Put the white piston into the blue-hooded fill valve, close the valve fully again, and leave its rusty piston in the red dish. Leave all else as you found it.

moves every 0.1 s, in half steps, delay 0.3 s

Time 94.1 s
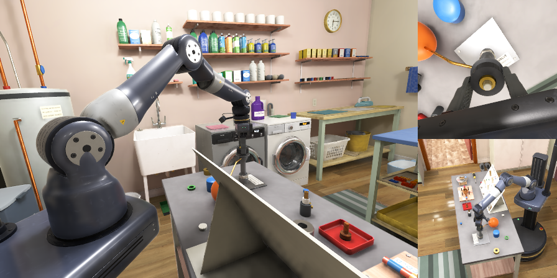C513 R532563462500600501512499599052e481470404

R499500496500622500500
R499500496500624500500
R499500496500620500500
R498500498500610500500
R498500498498594500500
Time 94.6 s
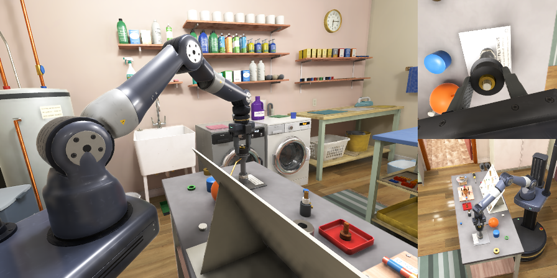C513 R532563461500600500591500541052e481470404

R498500500500580500500
R500498500500564500500
R500498498500542500500
hold
hold
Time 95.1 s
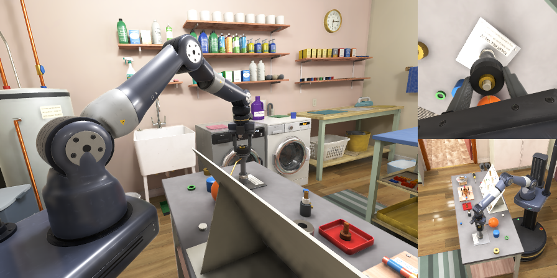C513 R532563461500600500593500464052e481470404

R498498498500512500515
hold
hold
hold
R500496498
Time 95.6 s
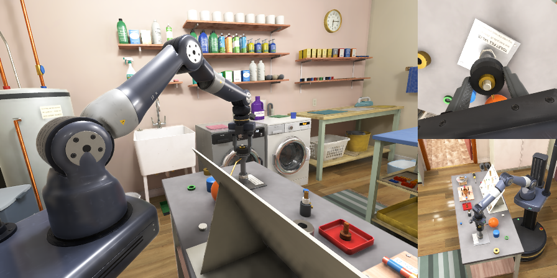C513 R532563461500600500589500455058e481470404

R500486498
R500470498
R498456500
R496450497500498500500
R481456493500484500500
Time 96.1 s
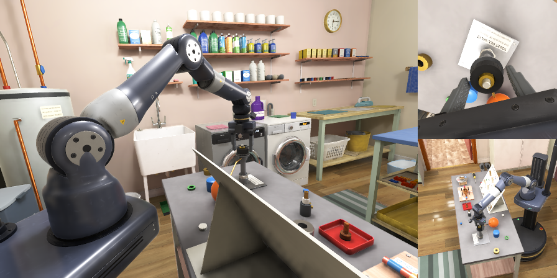C513 R532561461500600500588500452066e481469403

R461466487500470500515
R442476480500462500500
R433486477500462500500
R429500476500462500500
R429512476500462500500
